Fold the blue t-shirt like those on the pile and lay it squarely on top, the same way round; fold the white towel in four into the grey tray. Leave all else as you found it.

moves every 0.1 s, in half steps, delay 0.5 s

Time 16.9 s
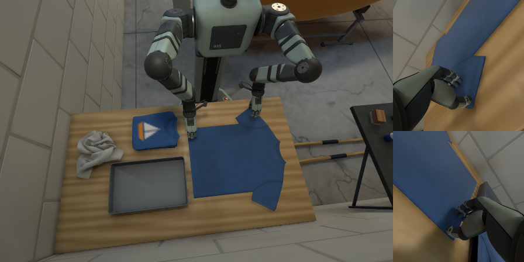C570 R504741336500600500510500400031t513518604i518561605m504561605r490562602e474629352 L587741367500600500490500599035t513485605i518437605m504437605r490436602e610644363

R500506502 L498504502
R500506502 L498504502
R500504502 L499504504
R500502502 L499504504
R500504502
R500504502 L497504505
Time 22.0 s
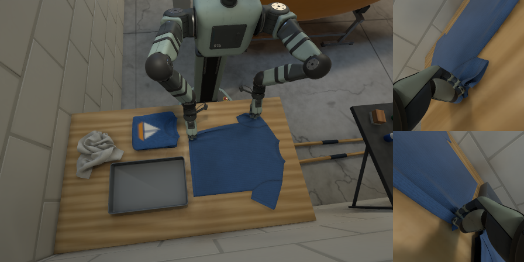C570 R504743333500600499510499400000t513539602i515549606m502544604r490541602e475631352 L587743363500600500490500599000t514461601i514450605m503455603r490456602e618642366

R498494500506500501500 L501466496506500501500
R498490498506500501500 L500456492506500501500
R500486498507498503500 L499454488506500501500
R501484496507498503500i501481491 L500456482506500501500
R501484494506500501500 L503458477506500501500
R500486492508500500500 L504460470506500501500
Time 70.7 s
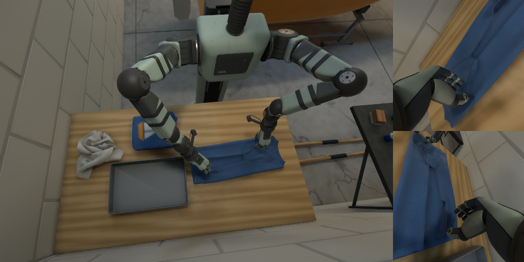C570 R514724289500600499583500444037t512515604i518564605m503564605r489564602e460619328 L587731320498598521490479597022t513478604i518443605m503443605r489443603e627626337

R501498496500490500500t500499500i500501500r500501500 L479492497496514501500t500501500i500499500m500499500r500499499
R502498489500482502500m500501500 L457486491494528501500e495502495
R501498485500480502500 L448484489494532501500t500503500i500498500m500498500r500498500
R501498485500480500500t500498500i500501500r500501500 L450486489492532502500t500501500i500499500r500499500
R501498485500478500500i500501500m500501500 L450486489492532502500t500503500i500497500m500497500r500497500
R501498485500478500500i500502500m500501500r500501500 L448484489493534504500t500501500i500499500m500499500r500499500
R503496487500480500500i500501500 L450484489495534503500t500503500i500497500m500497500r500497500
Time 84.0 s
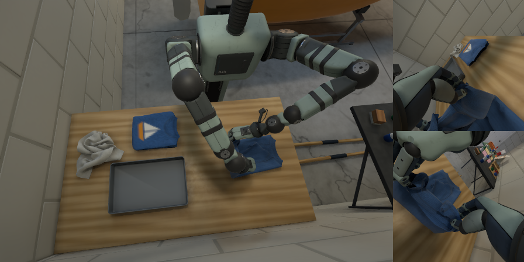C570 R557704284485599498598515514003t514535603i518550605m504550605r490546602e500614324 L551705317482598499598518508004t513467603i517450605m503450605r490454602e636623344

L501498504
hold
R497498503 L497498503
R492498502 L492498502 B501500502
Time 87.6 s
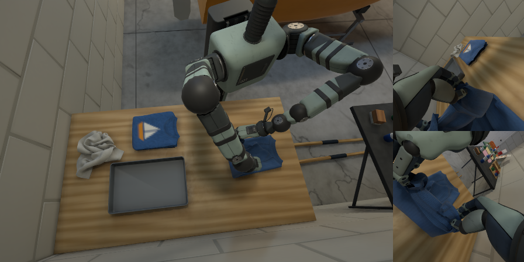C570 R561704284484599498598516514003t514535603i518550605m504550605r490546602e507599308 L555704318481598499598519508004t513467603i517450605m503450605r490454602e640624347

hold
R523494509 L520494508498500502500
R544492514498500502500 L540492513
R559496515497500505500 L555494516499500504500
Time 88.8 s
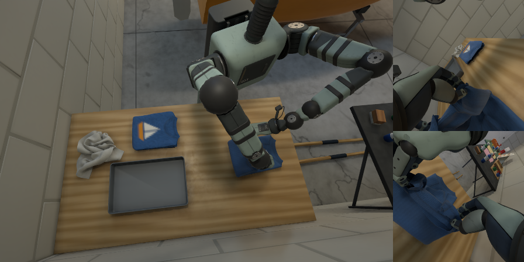C570 R574704287481598497597519514003t514535603i518550605m504550605r490546602e518600308 L568704320478598498597522508004t513467603i517450605m503450605r490454602e651623355

R541524511 L543526509498500502500
R539526510499500504500 L539528510498500502500e525526519
R537528508 L535528508501500504500
R535530508499500504500 L534530507
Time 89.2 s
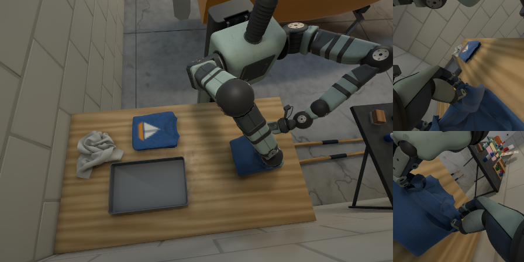C570 R585707289478598497597522514003t514535603i518550605m504550605r490546602e529602307 L579707323476597497597525509004t513467603i517450605m503450605r490454602e658625361

R530532507499500504500r500499500 L530534507500500502500
R526534506 L526536506498500502500
R522536507498500502500 L524536505499500504500
R520538506499500504500 L520538506
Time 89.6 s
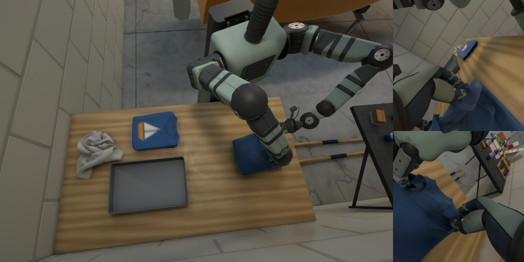C570 R594712291475597496596525514003t514535603i518550605m504550605r490546602e539607307 L588712324473596497596527509004t513467603i517450605m503450605r490454602e664629365

R518538506499500504500 L518540506500498502500
R513540505499500504500 L513540503498498502500
R509542504499500504500t500512495 L511540502499500504500
R504542501 L507542503
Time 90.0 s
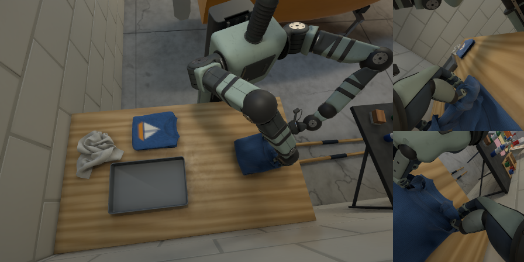C570 R602719292472596496595528513003t514535603i518550605m504550605r489546602e547614307 L595720326471596497595530509004t513467603i517450605m503450605r490454602e667635367

R502540502498500502500 L503540503500500502500
R500524502498500502500 L498524502
Ri499491497
hold
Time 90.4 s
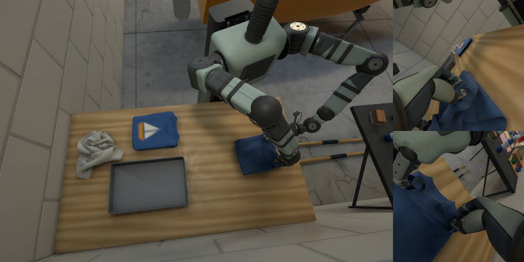C570 R606728293469595496594532513003t514535603i518550605m504549605r489546602e553621308 L599728327468595496594532510004t513467603i517450605m503450605r490454602e668641367

R496498501
hold
hold
R498498498 L496500499
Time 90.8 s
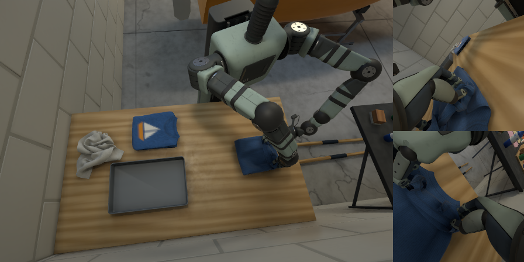C570 R607736293466594495593534513003t514535603i518550605m504549605r489546602e557628308 L601736327466594497594534509004t513467603i517450605m503450605r490454602e668647366

R496498499
R496498499 L496498499
hold
hold
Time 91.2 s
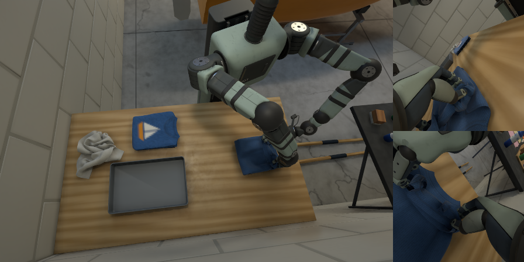C570 R607736293466594495593534513003t514535603i517550605m504549605r489546602e557628308 L601736327466594497594534509004t513467603i517450605m503450605r490454602e668647366

hold
R500500502502500498500t500509497i500492498 L500500502500498498500t501489496i500509497
R502500502501500494500t500508497i500493498m500498499 L502500502501498494500t501490496
R502498502500500492500t500504498i500495498m500499499r500501500 L503500503500500492500t501494498i500506498m500503499r500499500
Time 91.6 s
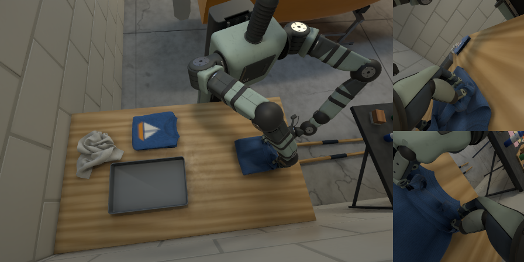C570 R607736293466594495593534513003t514535603i517550605m504549605r489546602e557628307 L600736326466594497594534509004t513467603i517450605m503450605r490454602e667647366

R503498503502500491500t499499500i501498499m499500500r500504500 L503500503500502492500t500501500i500502499m500501500r500496500
R503498503502500491500t499491501i501504500m500505500r500507500 L503500503501500494500t500509501i500495500m500495500r500493500
R505500503500500492500t499493501i501502500m500502500r500505500 L504500501500500492500t500506501i500498500m500498500
R505500503500500492500t499490501i500506500m500505500r500507500 L504500501500500492500t500509501i500495500m500495500r500493500
R503500503503500493500t499496501i500502500m500501501r500503500 L503500503502500491500t500504500i500498500m500498500r500496500
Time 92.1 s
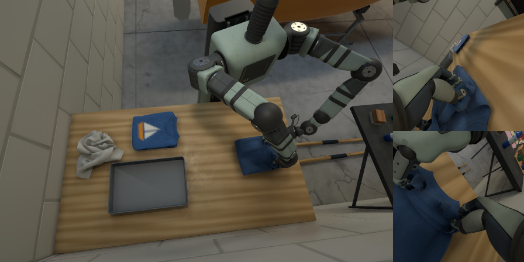C570 R608736293469595495594532513003t514534603i517550605m504549605r489546602e556628307 L601736326469595496594531510004t513467603i518450605m503450605r490454602e667646366

R502500502503500493500t500495500i500505500m500504500r500505500 L503500503502500491500t500505500i500495500m500495500r500494500
R502498502500500492500t500499500i500501500m500502500r500502500 L502498502500500492500t500501500i500498500m500499500r500498500
R502498502500500492500t500496500i500505500m500505500r500505500 L502498502501500494500t500504500i500496500m500496500r500495500
R505498503502500491500t500499500i500501500m500502500r500501500 L505500503501500494500t500502500i500498500m500498500r500498500
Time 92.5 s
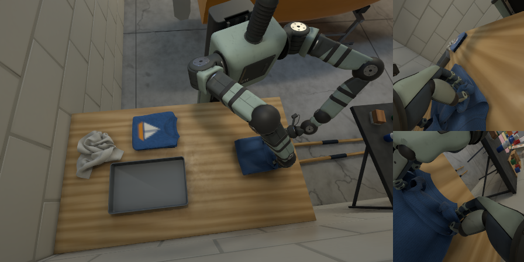C570 R609736293474597496596526513013t513527604i518552605m504553605r489552602e555629305 L603736327474597497596526510014t513474604i518447605m503447605r490448602e667644365

R509500504502500491500t500496500i500504500m500504500r500504500 L509500504500500492500t500505500i500495500m500495500r500495500
R511500504502500491500t500499500i500501500m500501500r500501500 L513500503502500489500t500502500i500498500m500498500r500499500
R513500503502500489500t500495500i500504500m500504500r500504500 L515500503502500489500t500504500i500496500m500496500r500496500
R513502503500500490500t500498500i500501500m500501500r500501500 L515502505500500490500t500502500i500499500m500498500r500498500e500494502
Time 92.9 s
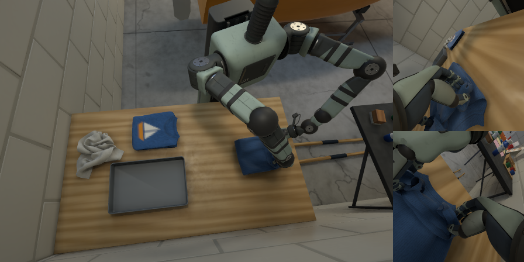C570 R610736294480598497597520514021t512523604i518556605m503556605r489556602e553629304 L604736327480598498597520510022t513478604i518443605m503443605r490443602e666641364

R513502503500500490500t500495500i500504500m500504500r500504500 L515500505500500490500t500504500i500497500m500496500r500496500e503496505
R515500505502500489500t500499500i500501500m500501500r500501500 L515500505502500491500t500502500m500498500r500498500e498490500
R515500505502500491500t500497500i500503500m500503500r500503500 L515500505502500491500e495490497
R513500505502500491500t500499500i500501500m500501500 L513500503500500492500
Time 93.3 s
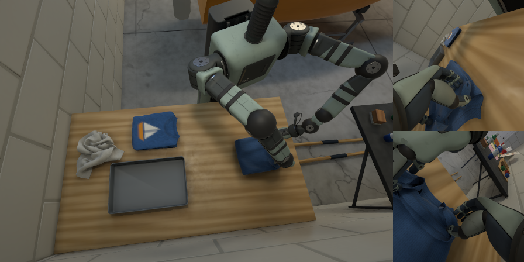C570 R613737294486599499598514514027t512520604i518559605m503559605r489560602e552631303 L607737328486599498598514510030t512482604i518439605m503440605r490439602e665639364

R513500505 L515500503500500492500
R513500505499500496500 L515500505i500501500m500501500r500501500
R515500505499500496500 L515500505
R515500505t500501500r500499500 L518500506500500498500t500499500
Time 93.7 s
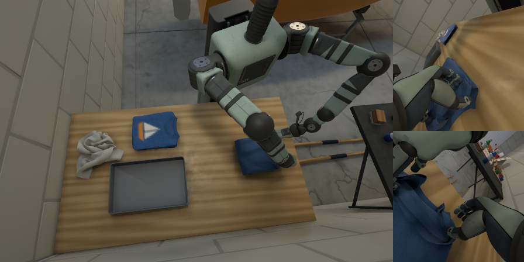C570 R617737295493600499599507514034t512516604i518562605m503562605r489563602e551633302 L611737328493600499599507511036t512485604i518436605m503436605r490436602e665637365

R515500505502500498500 L517500504499500496500t501496500i500502500r500504500
R515498505r500498500 L515498505t500499500i500501500r500501500
R515498505500500498500i500499500m500499500r500499500 L515500505502500498500t500497500i500502500r500503500
R513498505499500496500 L515500505502500498500t500501500i500499500r500499500
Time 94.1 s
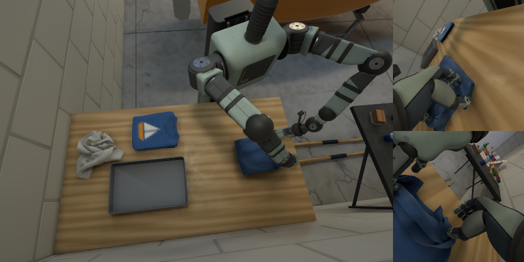C570 R620737295497600500599503514036t512515604i518563605m503563605r489564602e552635302 L614737329497600499599503511036t512485604i518436605m503436605r490436602e665635365

R507500505
L502498502i500499500
hold
hold
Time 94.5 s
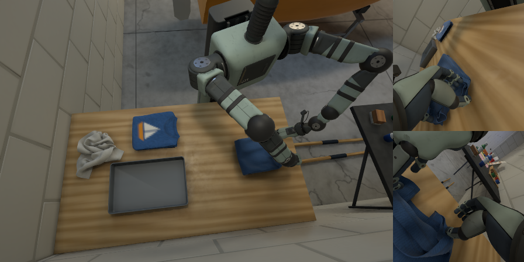C570 R624738296498600500599501514035t512516604i518563605m503563605r489563602e554637302 L619737330498600499599502511033t513483604i518438605m503437605r490438602e666634366

R488480503t500502500i500498500m500499500r500497500 L512478506500488498500r500499500
R481462506i500499500r500495500 L527458510500476498500t500501500
R477452509t501508499i499496500m500498500r500495500e476460493 L534450513500472498500
R474456510t500502500i500498500m500498500r500498500 L534452513500472500500i500499500m500499500r500499500
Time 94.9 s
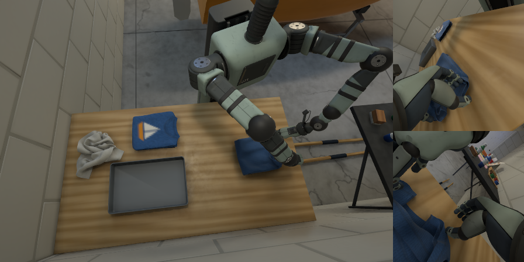C570 R626738297500600500599500514034t512516604i518562605m503562605r489563602e555638303 L621738330499600500599501511034t513484604i518437605m503437605r490438602e666634367

R464474506t500504500i500495500m500495500r500497500 L535464510500472500500t500501500
R454492504t500503500i500495500r500497500 L537478508502470500500t500501500r500498500
R448502504m500495500 L538484506502470500500i500499500r500499500
R446502506500502500500i500498500m500499500r500497500 L539484508500470500500t500502500i500499500m500499500r500499500e516504552
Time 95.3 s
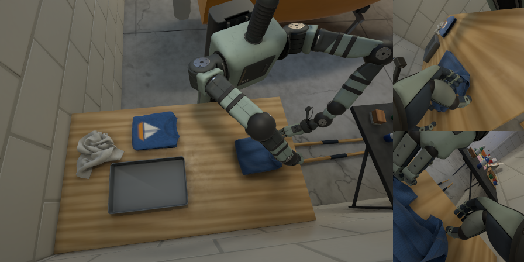C570 R624733297500600500599500514031t512518604i518561605m503562605r489559602e553634303 L625732331500600500598500522034t512484604i518437605m503437605r490437602e669630372

R446502508t500508498i500496499m500498499 L537484508500470498500i500499500r500499500e514504552
R448500508t500501500i500497500m500498500r500498500 L537484510500470500500i500499500m500499500
R448500506t500499500i500499500m500500501 L539484508500470500500i500499500r500499500
R448504506t500502500i500498500m500499500 L538486506500470500500t500501500i500498500m500499500r500499500
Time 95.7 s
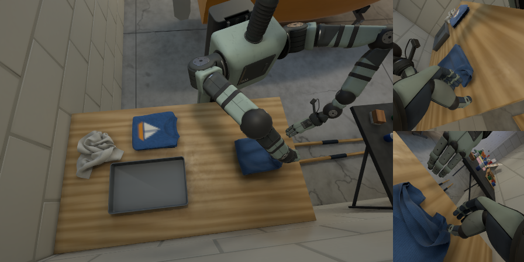C570 R616729299500600500599500514022t513522604i518556605m503557605r489556602e548627301 L633726333500600500591500542036t512485604i518436605m503436605r490436602e673626385

R456512504t500498501i500500501m500499500 L531490503500468498500i500499500r500499500
R463518500i500499500 L525496501502468498500t500502500i500498500m500498500r500498500
R467522501t500505499i500496499m500497500 L522498497500468500500i500499500
R471522498t500501500i500500499m500499500 L520498497500468500500i500499500
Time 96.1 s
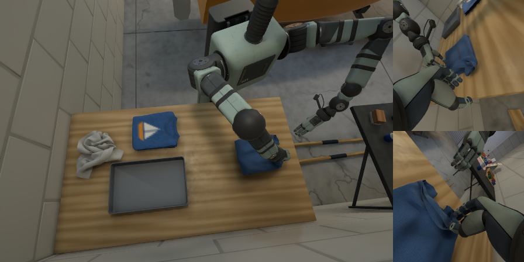C570 R607729300500600500599500513014t513527603i518553605m503555605r489554602e541624299 L640723335500600500581500559038t512486604i518436605m503435605r490435602e676626396

R482522500t500503500i500499500 L516498498500466500500
R494520501t500498501i500503501 L512498497500466500500i500499500m500499500r500499500
R500518502 L509498496500468500500
R502516502m500499500 L509498496500468500500
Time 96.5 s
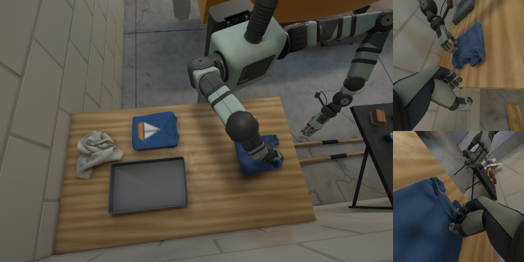C570 R597732300500600500599500513015t513525604i518552605m503554605r489553602e536624297 L648721335500600500563500578041t512487604i518434605m503434605r490433602e677627405

R513510501 L508498498500470498500
R522504505 L504498499500470498500
R528500508 L502498500500470500500e502504498
R530498507 L502498500500470500500
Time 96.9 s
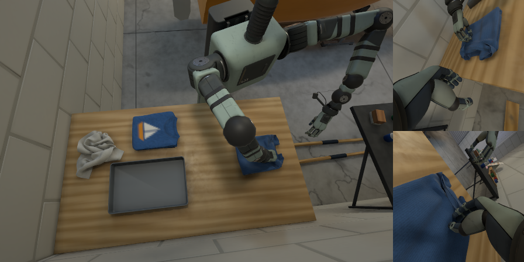C570 R594737300500600500599500513012t513527604i518551605m503553605r489553602e535627295 L652721334500600500541500591043t512488604i518433605m503433605r490432602e678629409

R530500507 L502498500500470500500
R528500506 L502498500500470500500
R528500506 L502498500500470500500
R528500506 L502498500500470500500
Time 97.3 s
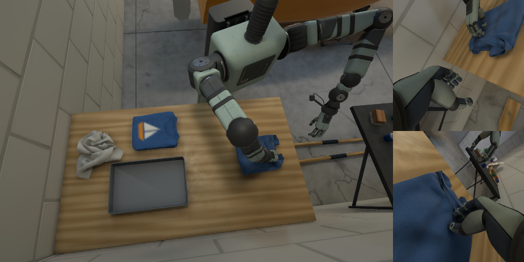C570 R598739301500600500599500513013t513526605i518552606m503552605r489553602e538630295 L654721334500600500519500598043t512488604i518433605m503432605r490432602e678629410

R530500505 L502500500500472500500
R530500507 L502498498500470500500
R532500507 L502498498500470500500
R532500507 L497498497500470500500
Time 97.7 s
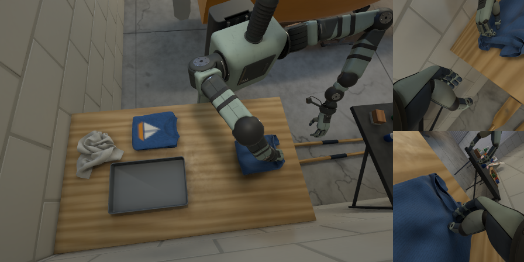C570 R605739302500600500599500513013t513526605i518552606m503552605r489553602e543631297 L655721333500600500497500600043t512488604i518433605m503432605r490432602e678629409

R535498508 L497500495500470500500
R534498507 L497498495502470498500
R534500507 L499498494502470500500e480482441
R534500507 L497498495500470500500
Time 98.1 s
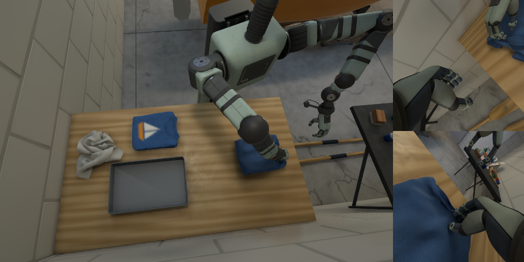C570 R612739303500600500599500513013t513526605i518552606m503552605r489553602e547633299 L656721333500600500475500597043t512488604i518433605m503432605r490432602e677627404

R535498508 L497500497500468500500
R533494509t500499500i500501500m500502500r500501500 L497498497500470500500
R520476506t500496500i500504500m500505500r500504500 L493498495500472500500
R505458503t500499500i500501500m500501500r500501500 L488498494500472500500
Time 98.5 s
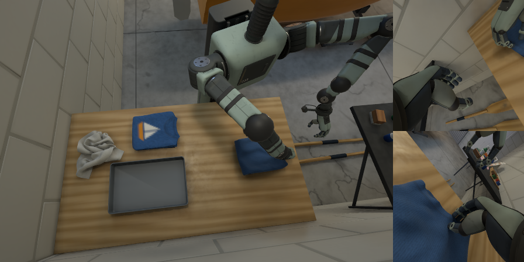C570 R619739304500600500599500513013t513526605i518552606m503552605r489553602e552635301 L656721332500600501454500589043t512488604i518433605m503432605r490432602e674622393

R498446498t500496500i500504500m500503500r500503500 L486498493500472500500
R496450501t500494500i500506500m500506500r500506500 L484500493500476500500
R496468501 L489500498500486500500
L496498501500494500500
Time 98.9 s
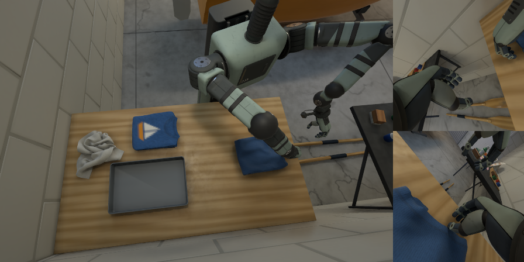C570 R627739306500600500599500513014t513526605i518553606m503553605r489553602e556637304 L656721330500600500436499577043t512488604i518433605m503432605r490432602e668618381

R498498502t500498500
hold
hold
hold
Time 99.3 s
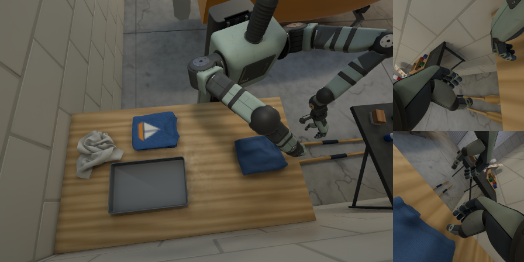C570 R627729306500600500599500513025t513521605i518558606m503558605r489558603e555630305 L654721329500600500423500564043t512488604i518433605m503432605r490432602e660616369

hold
L497498503
hold
hold
hold
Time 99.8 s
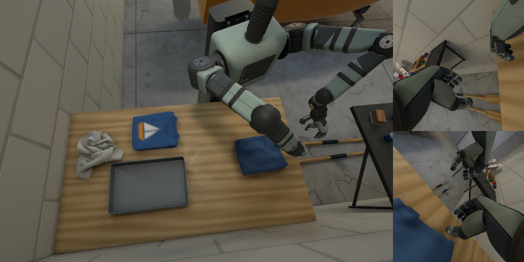C570 R627728306500600500599500513030t513518605i518561606m503561605r489561603e555628306 L654721329500600500422500563043t512488604i518433605m503432605r490432602e659616368

L496500501 B499498501
B495490504
B490479508
B485468512
B481459516
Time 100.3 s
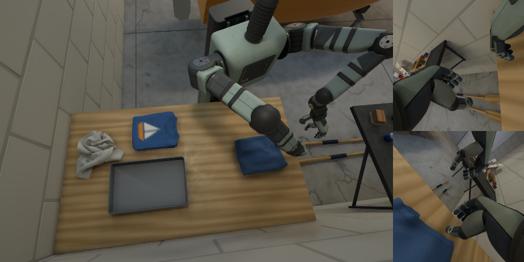C570 R627728306500600500599500513030t513518605i518561606m503561605r489561603e555628306 L654721329500600500422500563043t512488604i518433605m503432605r490432602e659616368

B477451519
B474445521
B472441522
B472441523
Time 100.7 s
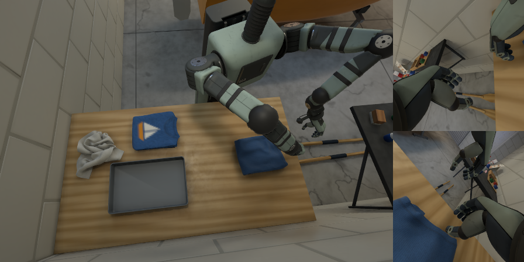C570 R623729307499600500599501515030t513518605i518561606m503561605r489561603e551628306 L649722331499600500421499561043t512488604i518433605m503432605r490432602e654616368

B472440523
B474443522
B476449519
B480457516
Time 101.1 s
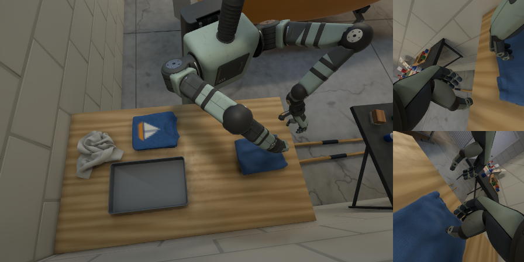C570 R604728311500600500598500520030t513518605i518561606m503561605r489561603e534628305 L628721336500600500418500557043t512488604i518433605m503432605r490432602e634616373

B483465514
B488475510
B493486505
hold
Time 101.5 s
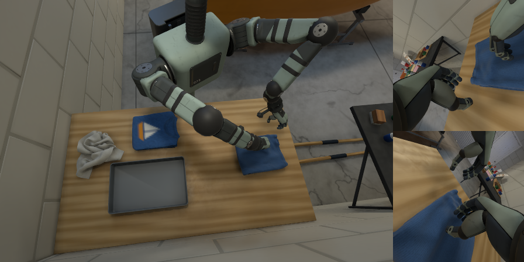C570 R582728313500600500596500527030t513518605i518561606m503561605r489561602e513629303 L605721340500600500414500551043t512488604i518433605m503432605r490432602e608616378

hold
hold
hold
hold
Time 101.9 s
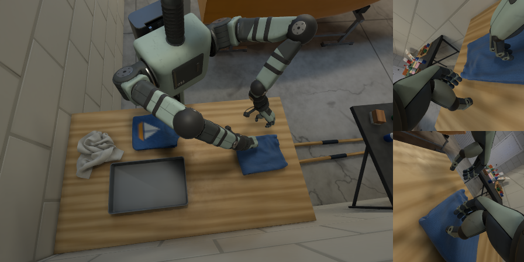C570 R570728314500600500595500530030t513518605i518561606m503561605r489561602e500629302 L591721342500600500412500548043t512488604i518433605m503432605r490432602e592616381

hold
hold
hold
hold
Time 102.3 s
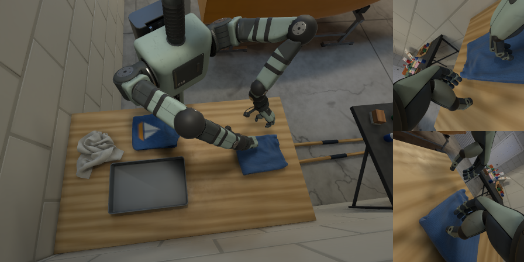C570 R571729314500600500595500530030t513518605i518561606m503561605r489561603e499629301 L592721342499600500412499548043t512488604i518433605m503432605r490432602e590616381

hold
R495494470502492498500 L475502487500494498500t500501500i500499500
R492492440501486496500t500499500i500501500m500501500r500501500 L453504476499488496500t500502500m500499500r500499500
R488492423503484495500t500496500i500504500m500504500r500504500 L443506468499486496500
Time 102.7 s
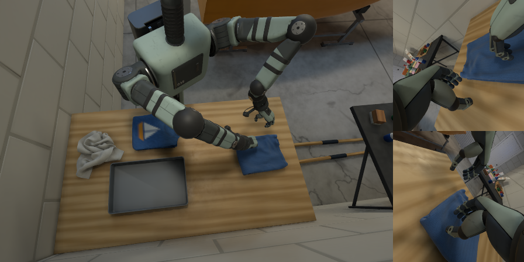C570 R570728314500600500595500530030t513518605i518561606m503561605r489561603e499628302 L592721342500600500412500548043t512488604i518433605m503432605r490432602e590616381

R491490424503482495500t500499500i500501500m500501500r500501500 L443506466499486496500i500499500r500498500
R494490428501482496500t500496500i500503500m500503500r500503500 L446506471499486496500i500499500m500499500
R495492433501482496500t500499500i500501500m500501500r500500499 L446508471499486496500t501501500i500498500m500499500
R499498449501486494500t500496500i500504500m500504500r500504500 L445512457499486496500i500499500e428520438
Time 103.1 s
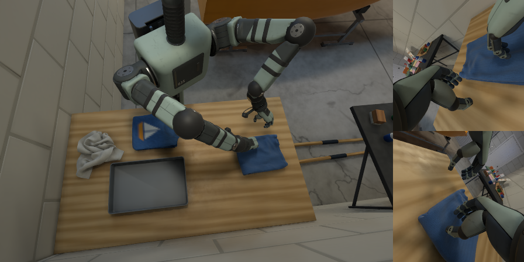C570 R570728311501600500594499534030t513518605i518561606m503561605r489561603e498629300 L589722341500600500411500546044t512489604i518432605m503432605r490432602e589616377

R502506463499490494500t500499500i500501500m500501500r500501500 L443520441503484495500t500502500i500499500m500499500r500499500e414524438
R502510471497490495500t500496500i500503500m500503500r500504500 L444522433503484493500t500501500
R502514475497492495500t500495500i500505500m500504500r500505500 L446524436503486493500
R503528487499496494500 L467536462503490493500
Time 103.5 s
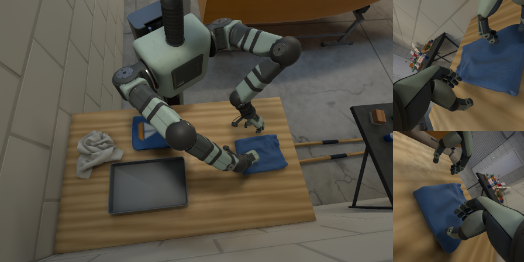C570 R569726294504600502589496546036t512515605i518563606m503564605r489564603e493633294 L578723333503600499407503536046t512490604i518431605m503431605r490430602e575618360

R502540498501498494500m500503500 L489544488501496494500
R501530504 L500532502
hold
hold
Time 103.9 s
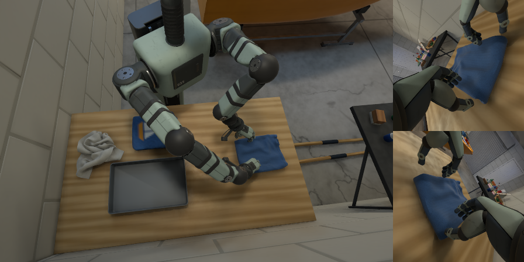C570 R569728287507600502585493552040t512513605i518566606m503566605r489566602e492640292 L568727322507600501404506527048t513491604i518430605m503430605r490430602e558624347

R499498504
hold
hold
L502500502
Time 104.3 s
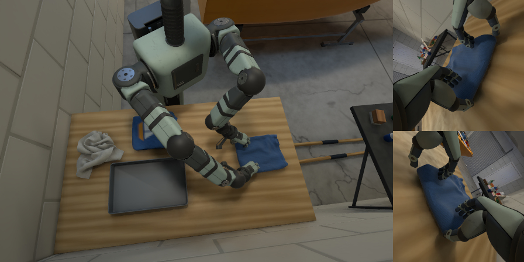C570 R570734284511599502583490555049t512509605i518570606m503570605r489571602e492648291 L564734317511599502403510522048t513491604i518430605m503430605r490429602e550633342

R499498504
L503498503
hold
hold
